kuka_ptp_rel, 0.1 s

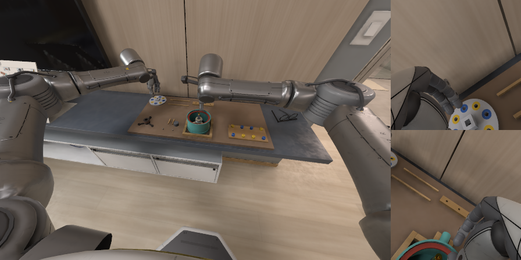R joints 86 31 -73 103 59 -85 91, 658 65 108, -10 7 -99, 99 1 -10, 2, tips 17 37 122, 18 65 124, 7 46 78, -11 43 70. L joints 74 64 -73 86 66 -57 48, 797 360 87, -1 0 -100, -100 -2 1, 43, tips 14 -21 134, 26 -81 135, 7 -81 135, -10 -44 72. Torso joints 545. Base. Head 9 45. Camera 137 15 485, 69 11 -71, 15 -99 0

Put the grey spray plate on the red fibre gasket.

R: PTP_REL {A1 -0.21, A2 2.72, A3 0.53, A4 4.44, A5 0.21, A6 -1.46, A7 1.22}
R: GRIP(2.7)
R: SET_middle({middle_x 0.4, middle_y 0.2, middle_z 1.0})
L: PTP_REL {A1 -0.22, A2 -0.66, A3 -0.09, A4 -1.33, A5 0.15, A6 0.76, A7 -0.84}
L: GRIP(39.8)
L: SET_thumb({thumb_x 0.3, thumb_y -1.9, thumb_z 0.1})
L: SET_index({index_x 0.0, index_y 1.4, index_z 0.1})
L: SET_ring({ring_x 0.2, ring_y -0.2, ring_z -1.1})
